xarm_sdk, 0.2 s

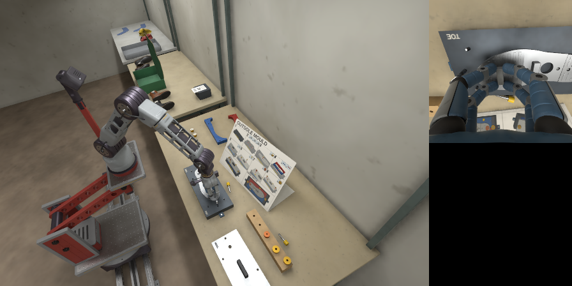R 688 -424 60, 1 -1 -100, 1 100 -1, 8, tips 19 -13 144, 18 11 144, -18 12 144, -18 -11 144. Base. Camera 529 -1063 1035, 23 68 -69, 90 -42 -11
arm.set_servo_cartesian([688.4, -423.9, 60.0, -179.5, 0.7, 179.7])
arm.set_gripper_position(57)
arm.move_thumb(18.7, -13.3, 144.4)
arm.move_index(18.4, 11.1, 144.0)
arm.move_middle(-18.4, 11.7, 144.4)
arm.move_ring(-18.4, -11.4, 144.3)
base.move(0.0, 0.0, 0.0)

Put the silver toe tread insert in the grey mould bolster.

arm.set_servo_cartesian([690.4, -418.9, 85.0, -180.8, 1.6, 176.2])
arm.set_gripper_position(213)
arm.move_thumb(18.7, -25.3, 146.4)
arm.move_index(18.4, 25.1, 146.0)
arm.move_middle(-18.4, 24.7, 146.4)
arm.move_ring(-18.4, -25.4, 146.3)
base.move(0.0, -0.2, 0.0)
